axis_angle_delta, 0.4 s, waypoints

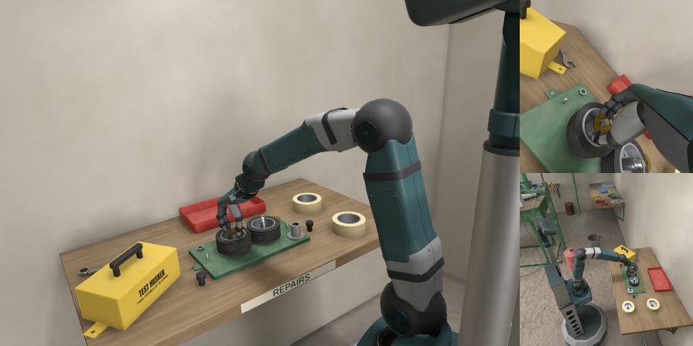R 570 -100 928, 0 0 -100, 97 -22 0, 34, tips 15 21 124, 24 69 125, 6 70 125. Base. Camera -68 630 1434, 55 -76 -34, -82 -56 -7

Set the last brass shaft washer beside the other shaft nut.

position: 0.0 0.0 0.9; rotation: -0.27 0.06 -0.96 1.0; gripper: 1.6; thumb: 0.1 1.1 -0.2; index: 0.0 -0.4 -0.1; middle: 0.0 -0.5 -0.1
base: 0.0 0.0 -0.1
